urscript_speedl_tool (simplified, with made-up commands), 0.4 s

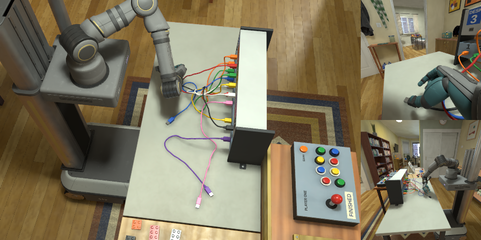R -29 1201 975, -44 65 62, 82 0 58, 17, tips 12 19 104, 13 60 106, 5 36 62. Base. Camera 1262, 0 86 52, 100 0 0

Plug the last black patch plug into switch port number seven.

speedl(in_tool([-0.016, 0.000, 0.018, 0.00, 0.00, 0.00]), a=5)
rq_move(211)
set_thumb([0.001, 0.007, -0.001])
set_index([0.000, -0.011, 0.000])
set_middle([0.000, 0.000, 0.000])
set_base([0.000, 0.000, 0.000])
